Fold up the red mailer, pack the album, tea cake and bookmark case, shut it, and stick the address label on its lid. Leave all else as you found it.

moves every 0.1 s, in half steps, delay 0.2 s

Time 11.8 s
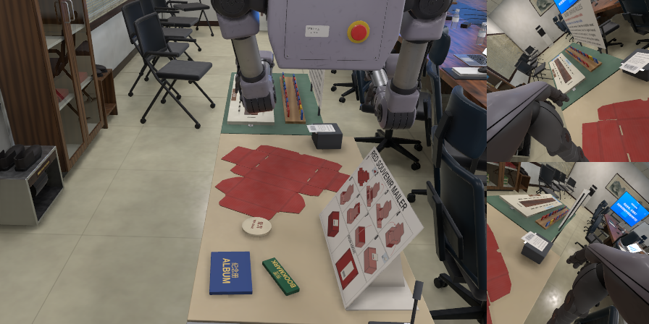C527 R622649655500600500503500600096t515488623i526605624m505606625r484606622l460602603e607613552 L505650671500600500497500400096t515512623i526395624m505394625r484394622l460398603e510607567

hold
Lt500502500i500498499m500499500
Lt500508497i501490495m500494497r500497499l500499500
Lt500516492i502480488m500487492r499489494l499494496
Lt500520488i503475482m500480486r498481487l498489492
Lt500518487i502480483m500481485r498480485l496482485
Lm500489490r499488489l496483484
Lm500493493r499494494
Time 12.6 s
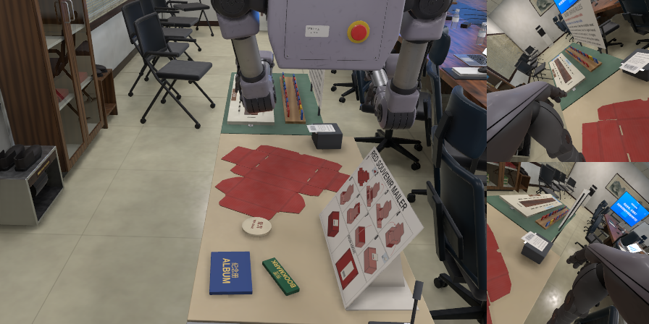C527 R622649655500600500503500600096t515488623i526605624m505606625r484606622l460602603e607613552 L505650671500600500497500400096t515528616i528377616m505381617r483383616l459394601e510607567

Lr499495495
Ll499497495
Rt507504501i500503499m500501500
Rt537527501i501509496m500509499r500504499
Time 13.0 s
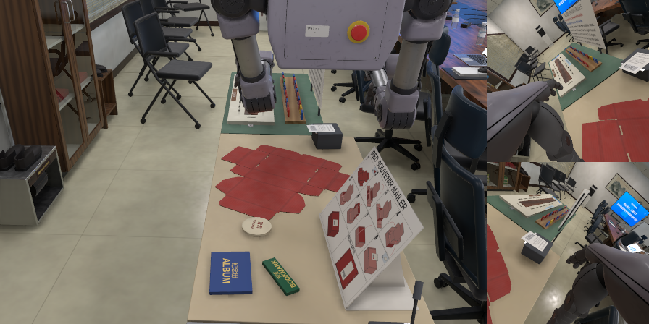C527 R622649655500600500503500600096t515488623i526605624m505606625r484606622l460602603e607613552 L505650671500600500497500400096t515537608i529368605m505368606r481369604l456377585e510607567

Rt557557487i503525486m500522495r499514495l499505497
Rt549581466i504532477m500538483r497528485l498510493
Rt509586453i503529476m500535479r497530480l496517486
Rt485559465i502515486l496516484
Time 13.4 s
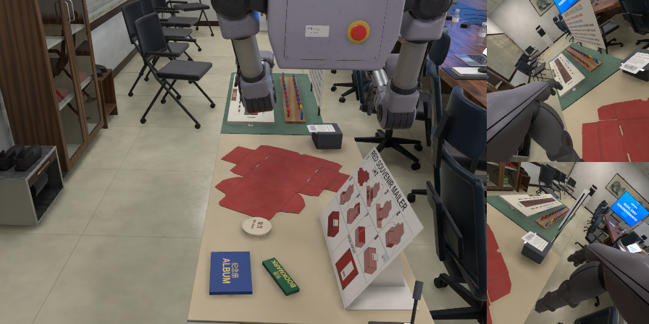C527 R622649655500600500503500600088t553513623i527615620m505617624r483612620l460603603e607613552 L505650671500600500497500400096t515537608i529368605m505367605r481367601l455377584e510607567

Rt481529484i501506493m500508492r499511490l498509490
Rt491508496i500502497m500503497r499505495l499504495
Rt493505498i500501499
R506478513502500504500t494504498i500501499 L477492502
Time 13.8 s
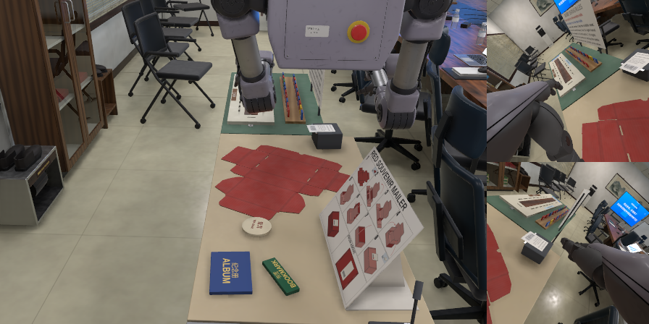C527 R622649655500600500503500600033t564599577i530642599m505652603r480642600l456620589e607613552 L505650671500600500497500400096t515537608i529368605m505367605r481367601l455377584e510607567

R515442536508498510500t495503499i500501498 L443480506500498500500
R519416551513496513500i500501498 L421468511499496502500t500501499
R521404552512494515500t498501500i500501499 L414462511499496502500
R518404545512494515500i500501499 L417462506
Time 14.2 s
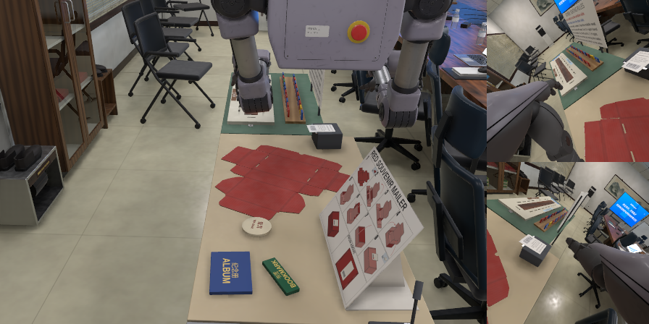C527 R623644658497600502502498600029t557603574i530641600m505653602r480645598l456619589e610612555 L500648671500600500498500400096t515537608i529368605m505367605r481367601l456377584e506608568

R519402541513494513500 L418458504501498503500
R516400534511492512500i500501498 L418452504
R516400530510492511500 L424450503
R514398526510490511500t501499500i500502497 L423448500501500503500
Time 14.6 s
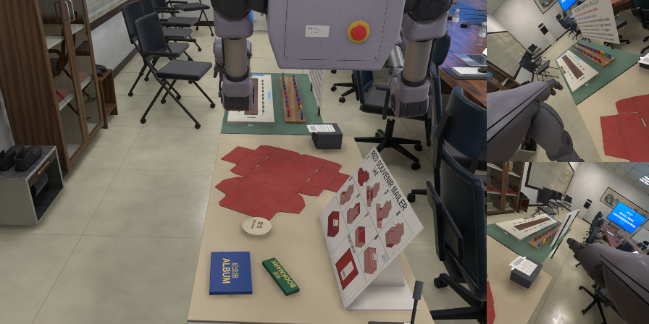C527 R627624668487599511499489599028t555604574i530641600m505653602r480645598l456619589e621607564 L482640673498600500500500400096t515537607i529368605m505367605r481367601l456377584e492608571

R511396519510490511500 L427446498501502503500
R510394514511490509500t501500500 L430442494499502504500
R511396509511488509500 L431438493499502504500
R511394502509486508500 L449454493
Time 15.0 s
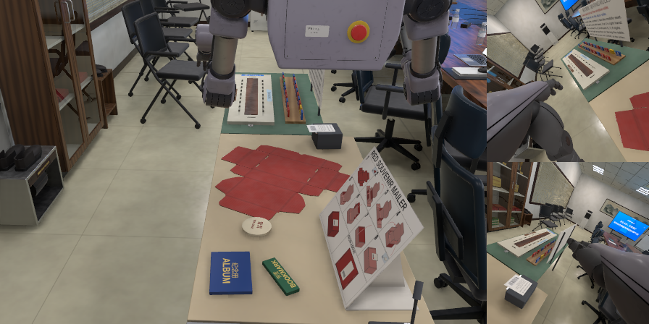C527 R629602674478596517493481598030t555604574i530643597m505653602r480645598l456620589e631600572 L466629673497600500499500400096t515537607i529368605m505367605r481367601l456377584e478605573

R509392497507486507500t499500500 L476478496
R508394491508486505500
R507394486508486505500
R504396479508484503500
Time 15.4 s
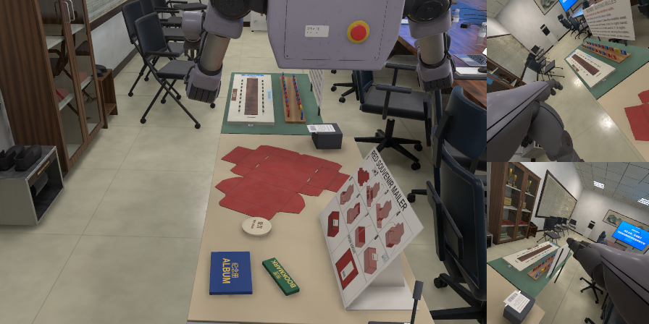C527 R631580675472594521485474595030t556604574i530643597m505653602r480645597l456620589e641591578 L456620672495600500499500400096t515537607i529368605m505367605r481367601l456377584e468602574

R503398473506484502500
R503398466506484502500
R504402462506484499500
R504404454504482498500
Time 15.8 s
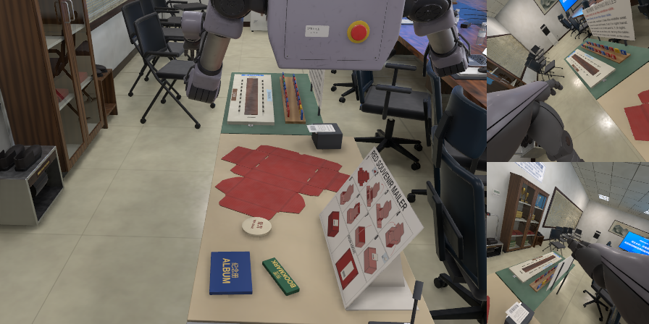C527 R632558670468592523475469592030t555604574i530643597m505653602r480645597l456620588e650580581 L456620672495600500499500400096t515537607i529368605m505367605r481367601l456377584e468602574

R502406449504482498500
R502410442503482495500
R501412436504482493500
R502420432503484492500
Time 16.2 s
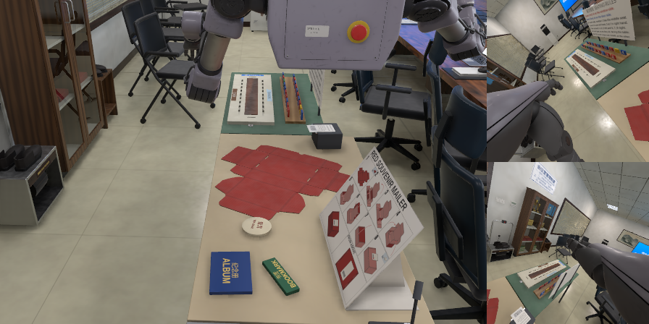C527 R632538661466592522463466587030t555604574i530643597m505653602r480645597l456620588e659568582 L456620672495600500499500400096t515537607i529368605m505367605r481367601l456377584e468602574

R502424425501484491500
R503428418500484488500
R503434416500484488500
R503440411500484488500
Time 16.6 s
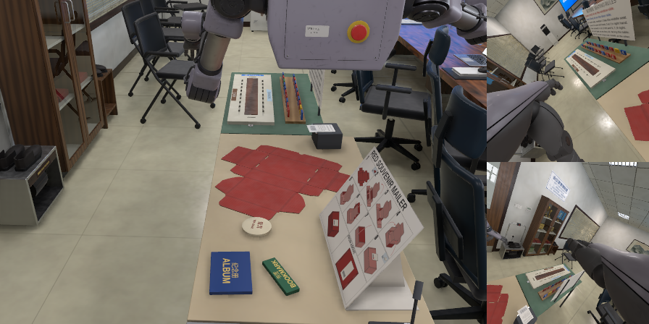C527 R633521647470593520451466581030t555604574i530643597m505653602r480645597l456620588e668556580 L456620672495600500499500400096t515537607i529368605m505367605r481367601l456377584e468602574

R505446408500486486500
R506452403498486484500
R506460403497488483500
R505472427497492486500
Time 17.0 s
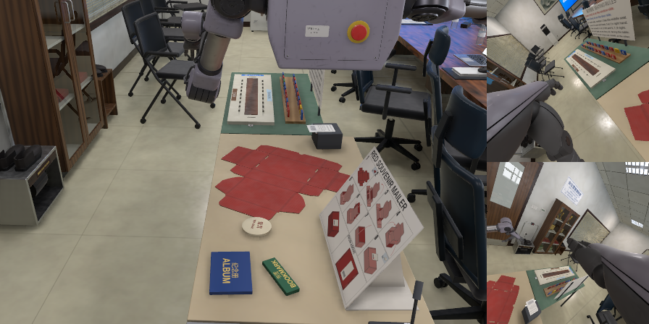C527 R634508628477596518440471574030t555604574i530643597m505653602r480645597l456620588e676544573 L456620672495600500499500400096t515537607i529368605m505367605r481367601l456377584e468602574

R504488464
R500498493498498499500
hold
L500498500500502500500
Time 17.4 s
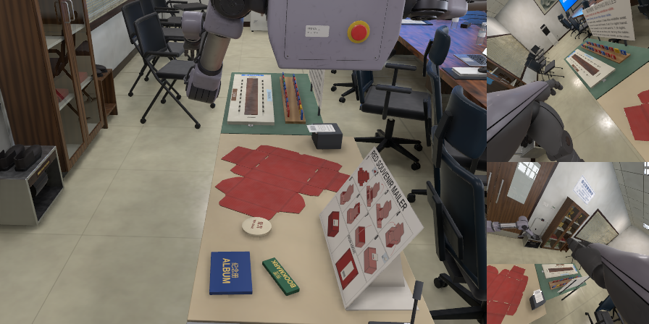C527 R635502613485598516433478571030t555604574i530643597m505653602r480645597l456620588e680536568 L456620672495600500499500400096t515537607i529368605m505367605r481367601l456377584e468602574

B498502496
R500500500 B494508485
B488516470
B482524456
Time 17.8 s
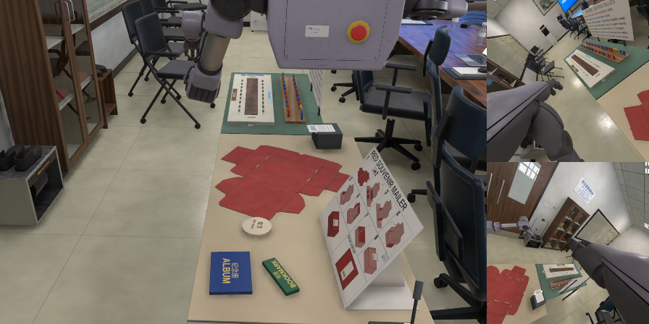C527 R635502613485598516433478571030t555604574i530643597m505653602r480645597l456620588e680536567 L456620672495600500497500400096t515537607i529368605m505367605r481367601l456377584e468602574

B477531444
Rl500502498 B474536434
B472540427
Rl500500499 B471542424
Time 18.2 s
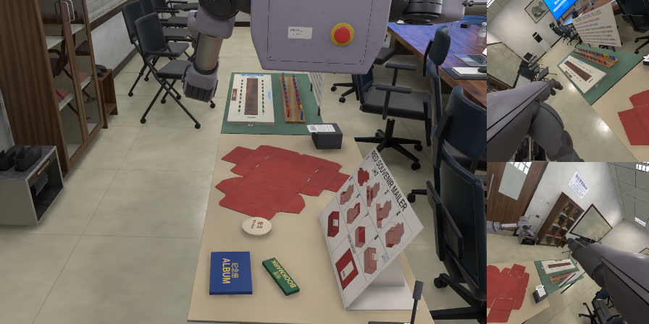C527 R636502596487598518442478578030t555604574i530643597m505653602r480645597l456621588e675536545 L465620675495600501486500401096t515537607i529368605m505367605r481367601l456377584e466602577

Rl500501499 B472541425
B473539429
B476533438
Rl500501499 B480528448
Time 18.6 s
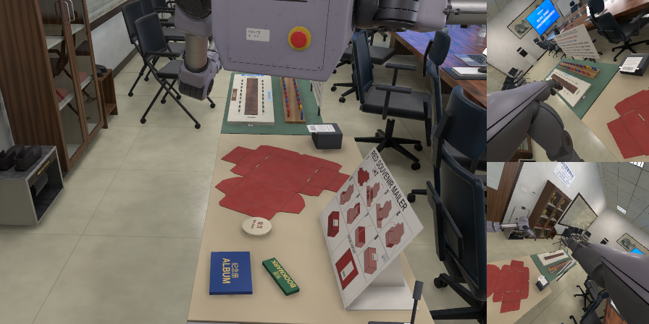C527 R632502564491598520460478589030t555604574i530643597m505653602r480645597l456622586e660536506 L482620678495600502465500406096t515537607i529368605m505367605r481367601l455377584e462602582

B485521460
B490513475
L502500501
hold
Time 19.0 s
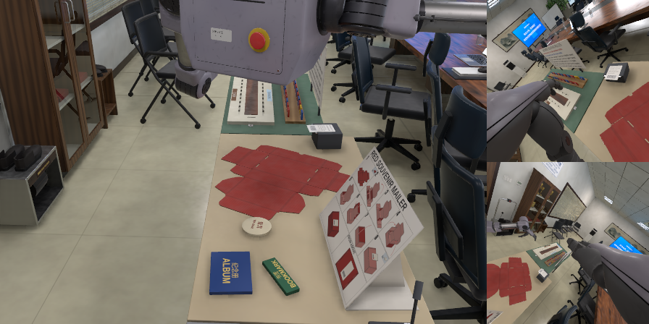C527 R625502542494598521474478594030t555604574i530643597m505653602r480645597l455623584e643536481 L495620679495600502451500413096t515537607i529368605m505367605r481367601l456377584e460602587

hold
hold
hold
hold
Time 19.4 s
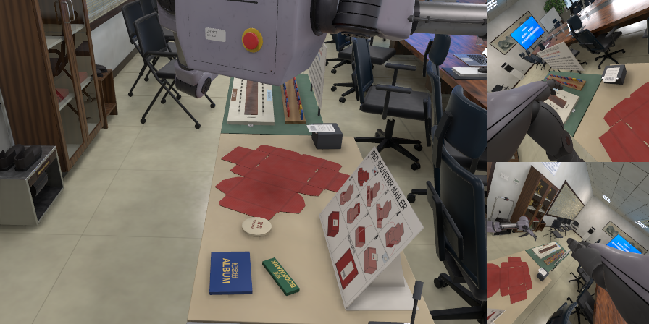C527 R624502540495598521476478595030t555604574i530643597m505653602r480645597l455623584e641536478 L497620679496600503449500414096t515537607i529368605m505367605r481367601l456377584e460602587

hold
R500504500e500504500 L500504500
R500512500e500512500 L500512500e500512500
R500522500e500522500 L500522500e500522500
R500530500e499530502 L500530500e500532500
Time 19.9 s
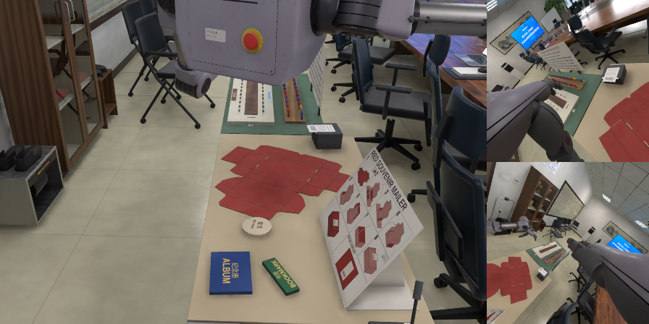C527 R624503540495598521476478595030t555604574i530643597m505653602r480645597l455623584e641536478 L497620679496600503449500414096t515537607i529368605m505367605r481367601l456377584e460602587

R500538500e500538500 L500538500e500538500
R500544500e499542494 L500544500e500542500
R500552500e499546483 L500552500e499544497
R500550500e498544484 L500550500e499544497
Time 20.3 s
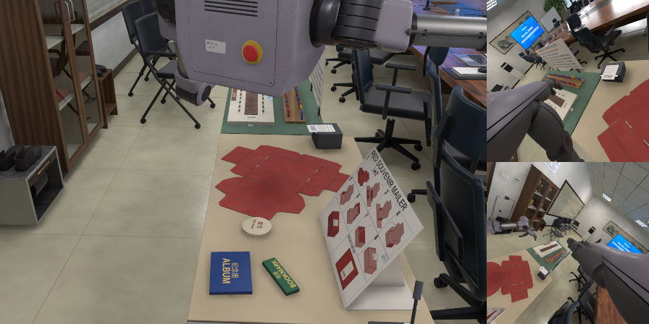C527 R624510540495598521476478595030t555604574i530643597m505653602r480645597l455623584e641542478 L497627679496600503449500414096t515537607i529368605m505367605r481367601l456377584e460608587

R500544500e499542494 L500544500e501542498
R500540500e500540500 L500540500e500542500
R500542500e500542500 L500542500e500544500
R500542500e500542500 L498544499e500544500
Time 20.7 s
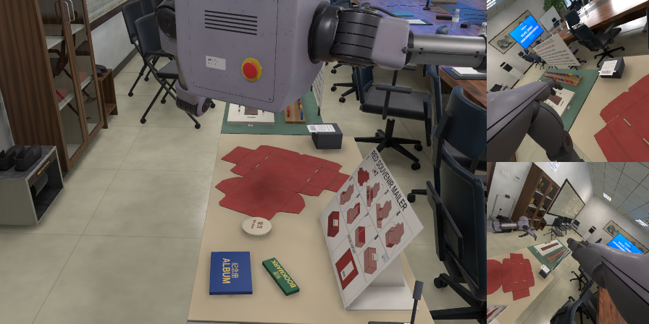C527 R624520540495598521476478595030t555604574i530643597m505653602r480645597l455623584e641551475 L497637679496600503449500414096t515537607i529368605m505367605r481367601l456377584e460617586

R500542500e501542496 L500544500e500542500
R500542500e499542497 L500542500e500542500
R500540500e501542503 L501540498e500542500
R500540500e499542504 L500540500e500542500
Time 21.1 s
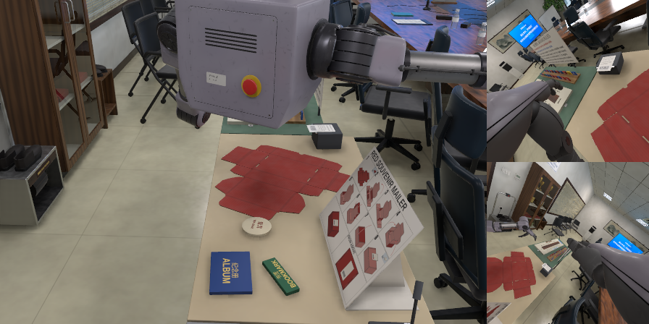C527 R624529540495598521476478595030t555604574i530643597m505653602r480645597l455623584e641560475 L497646679496600503449500414096t515537607i529368605m505367605r481367601l456377584e460626586

R500544500e499542497 L500544500e500542500
R500544500e499542497 L500544500e500542500
R500542500e500542500 L500542500e500542500
R500540500e501542503 L500538500e500542500
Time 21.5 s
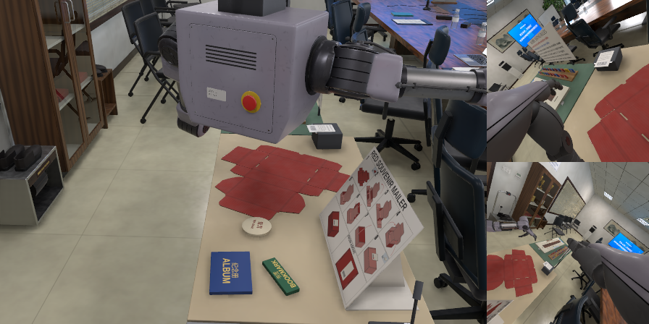C527 R624538540495598521476478595030t555604574i530643597m505653602r480645597l455623584e641569475 L497655678496600503449500414096t515537607i529368605m505367605r481367601l456377584e460635586

R500538500e501542506 L500538500e499542502
R500542500e500542500 L500542500e500542500
R500542500e499542497 L500542500e500542500
R500540500e499542502 L500540500e500542500
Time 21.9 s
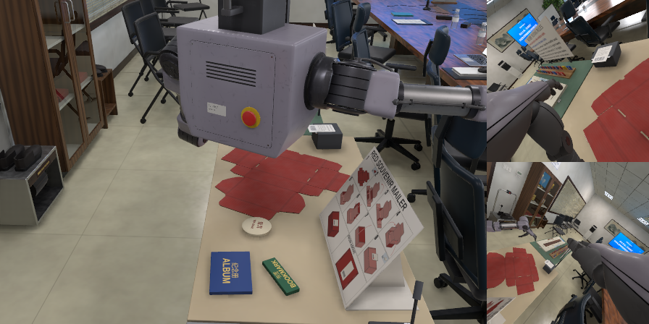C527 R624546540495598521476478595030t555604574i530643597m505653602r480645597l455623584e641577475 L497664678496600503449500414096t515537607i529368605m505367605r481367601l456377584e460644586

R500542500e500542500 L500542500e500542500
R500540500e501540503 L500540500e500540500
R500540500e501540503 L500540500e500542500
R500540500e501542503 L500540500e500542500
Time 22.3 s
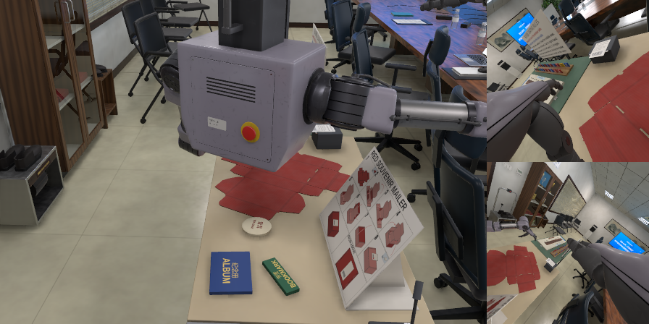C527 R624555540495598521476478595030t555604574i530643597m505653602r480645597l455623584e641586475 L497672679496600503449500414096t515537607i529368605m505367605r481367601l456377584e460652586

R500542500e500542500 L500542500e500542500
R500542500e499542497 L500542500e500542500
R500542500e500542500 L500542500e500542500
R500540500e501540503 L500540500e500542500
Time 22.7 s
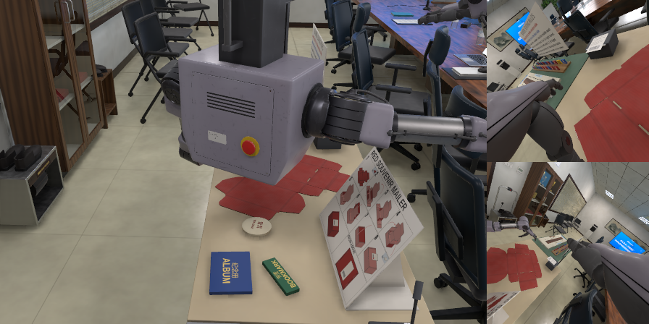C527 R624563540495598521476478595030t555604574i530643597m505653602r480645597l455623584e641595475 L497681678496600503449500414096t515537607i529368605m505367605r481367601l456377584e460661586

R500542500e500542500 L500542500e500542500
R500540500e501542503 L500540500e500542500
R500534500e501540513 L500534500e501540503
R500526500e502536523 L500526500e499536504
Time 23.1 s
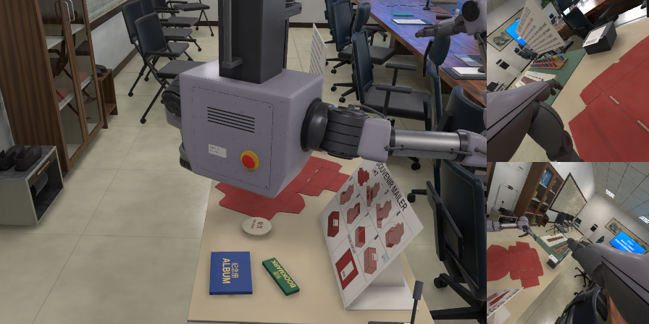C527 R624572540495598521476478595030t555604574i530643597m505653602r480645597l455623584e641604475 L497690678496600503449500414096t515537607i529368605m505367605r481367601l456377584e460670586

R500516500e500522514 L500516500e501524503
R500508500e499510504 Le500510500
hold
hold
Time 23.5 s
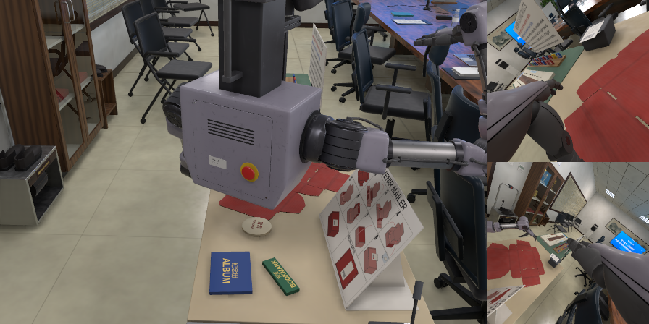C527 R624577540495598521476478594030t555604574i530643597m505653602r480645597l455623584e641610479 L497694678496600503449500414096t515537607i529368605m505367605r481367601l456377584e460677587

hold
L496534502
L493564503500498500500
L492580502
L492574502500498500500
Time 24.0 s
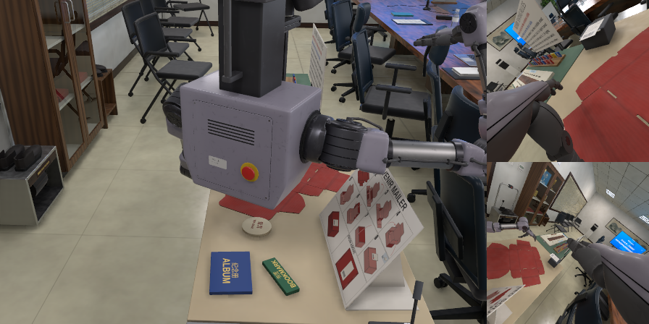C527 R624577540495598521476478595030t555604574i530643597m505653602r480645597l455623584e641611478 L496699679496600503449500414096t515537607i529368604m505367605r481367601l456377584e459677586

L494560501
L497548501
L500538500
L500530500
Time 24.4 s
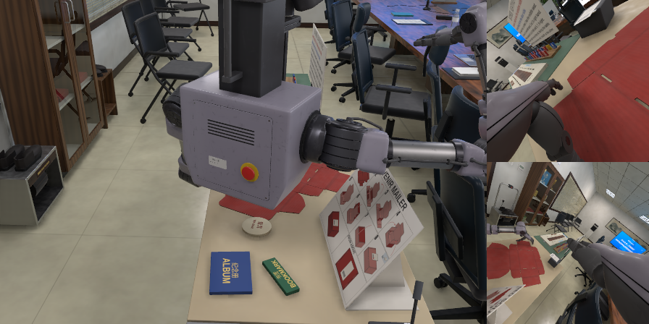C527 R624577540495598521476478595030t555604574i530643597m505653602r480645597l455623584e641611478 L495712679496600502450500413096t515537607i529368604m505367605r481367601l456377584e459679583

L500518500
hold
L499512497
Lm500501501
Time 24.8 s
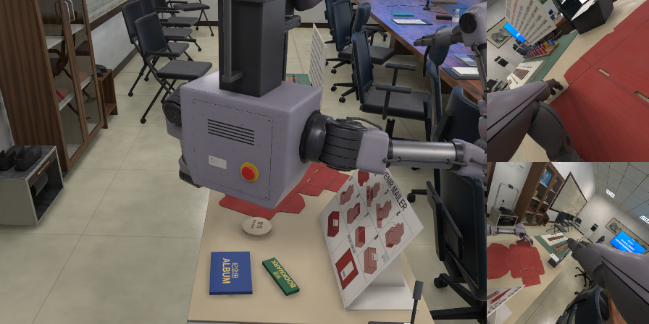C527 R624577540495598521476478595030t555604574i530643597m505653602r480645597l455623584e641611478 L495716679495600502450499413096t515538606i529367604m505366604r481367601l456377584e459680582

Li500503502m500502503r500502502l501503503
L499504497t500496502i499506505m500506506r501505505l501505506
L499498497t500493505i499509508m500509509r501508508l501505506
L499498497t500492508r501505504l500500501
Lt499490507i500507504m500506503r501505504l500501500
Lt499489507i500507503m500506502r500504503l500501501
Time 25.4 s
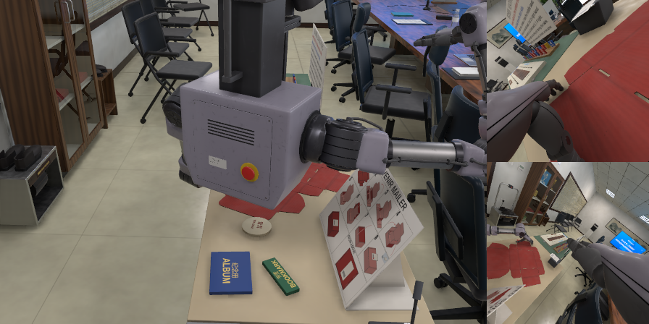C527 R624577540495598521476478595030t555604574i530643597m505653602r480645597l455623584e641611478 L495715680496600503450500413096t515536608i529371608m505368608r482372606l457382591e459680582

L496508495499498502500t500484508i500509505m500508504r501506505l501503503
L487508494499496502500t500490505i500505504m500506503r501505504
L478508490499492502500t501495503i500503503m500504503
L466510487497488501500i500504503r500502501
